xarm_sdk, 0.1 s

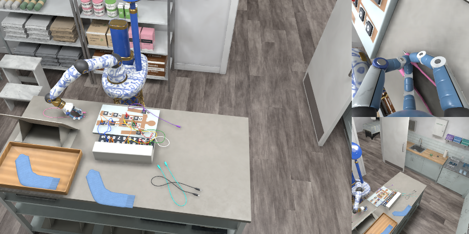R 443 -185 15, -4 71 -70, 4 -70 -71, 2, tips 0 -7 143, 10 0 144, -10 1 144. Base. Camera 1869 645 1796, -64 -6 -76, -11 99 1
arm.set_servo_cartesian([443.0, -184.6, 14.5, -134.5, 0.2, 3.3])
arm.set_gripper_position(11)
arm.move_thumb(0.0, -7.0, 143.1)
arm.move_index(9.7, 0.4, 143.7)
arm.move_middle(-9.9, 0.9, 143.8)
base.move(0.0, 0.0, 0.0)

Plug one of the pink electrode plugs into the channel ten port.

arm.set_servo_cartesian([443.2, -184.7, 27.3, -134.7, 0.2, 3.3])
arm.set_gripper_position(90)
arm.move_thumb(0.0, 9.5, 132.2)
arm.move_index(-16.3, -8.8, 124.1)
arm.move_middle(16.2, -8.7, 124.5)
base.move(0.1, -0.2, 0.0)
